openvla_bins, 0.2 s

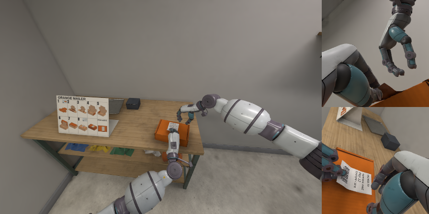R 167 103 797, -8 79 61, -83 -40 40, 31, tips 21 32 153, 30 84 154, 6 84 155. L 86 169 758, 2 -27 96, 7 96 27, 0, tips 22 -47 153, 25 -63 155, 9 -56 78. Base. Head 5 37. Camera 1534, 0 -80 -60

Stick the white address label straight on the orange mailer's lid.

128 128 128 128 128 128 66 128 128 128 128 128 128 128 128 128 128 128 128 128 128 128 0 128 128 128 128 128 128 128 128 128 128 128 128 128 128
